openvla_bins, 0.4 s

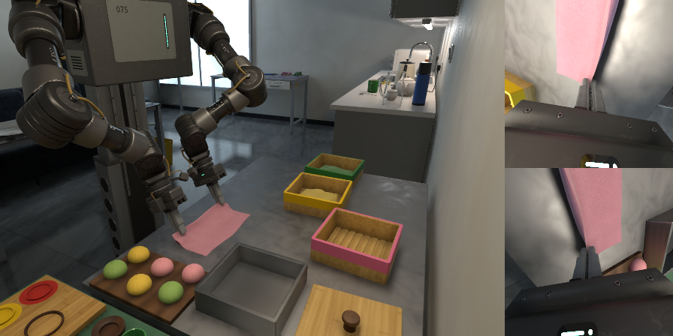R -206 178 925, 40 91 13, 78 -25 -57, 2. L -109 111 1087, 39 91 14, -78 25 58, 2. Base. Camera 548, -1 -93 -38

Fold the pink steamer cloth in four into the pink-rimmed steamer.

122 132 133 125 131 122 0 122 132 133 124 130 123 12 128 128 128
